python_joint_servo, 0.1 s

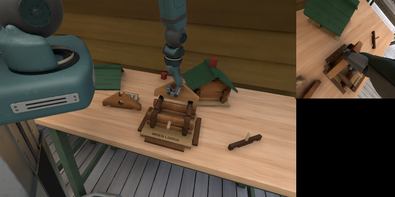R joints -18 45 119 16 52, 424 154 967, -50 34 -80, 66 -45 -60, 0, tips 57 91 71, 22 58 85, 5 58 90. Torso joints 834. Base. Camera 132 -428 1375, 30 76 -57, 93 -35 2
arm.servo_j([-0.309, 0.784, 2.072, 0.282, 0.903])
arm.gripper.move(0.000)
arm.move_thumb(0.057, 0.091, 0.071)
arm.move_index(0.022, 0.058, 0.085)
arm.move_middle(0.005, 0.058, 0.090)
torso.move(0.834)
base.move(0.000, 0.000, 0.000)

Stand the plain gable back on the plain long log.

arm.servo_j([-0.309, 0.783, 2.073, 0.281, 0.903])
arm.move_thumb(0.044, 0.094, 0.068)
arm.move_index(0.022, 0.057, 0.085)
arm.move_middle(0.005, 0.058, 0.089)
